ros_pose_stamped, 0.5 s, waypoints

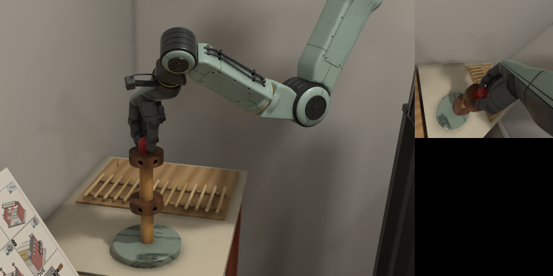R 551 201 290, -1 0 -100, 63 -78 0, 29, tips 20 32 149, 31 80 150, 8 79 150, -13 52 67. Camera 246 1213 712, 15 -92 -36, -98 -17 3
pose: {position: {x: 0.5511, y: 0.2006, z: 0.2901}, orientation: {x: 0.943, y: 0.332, z: -0.003, w: 0.000}}
gripper: {position: 0.0288}
thumb: {thumb_x: 0.0198, thumb_y: 0.0316, thumb_z: 0.1487}
index: {index_x: 0.0310, index_y: 0.0800, index_z: 0.1499}
middle: {middle_x: 0.0077, middle_y: 0.0791, middle_z: 0.1502}
ring: {ring_x: -0.0134, ring_y: 0.0522, ring_z: 0.0673}

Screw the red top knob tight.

pose: {position: {x: 0.5512, y: 0.2009, z: 0.2895}, orientation: {x: 0.818, y: 0.575, z: -0.001, w: -0.002}}
gripper: {position: 0.0410}
thumb: {thumb_x: 0.0197, thumb_y: 0.0260, thumb_z: 0.1488}
index: {index_x: 0.0309, index_y: 0.0850, index_z: 0.1499}
middle: {middle_x: 0.0077, middle_y: 0.0860, middle_z: 0.1503}
ring: {ring_x: -0.0134, ring_y: 0.0507, ring_z: 0.0728}
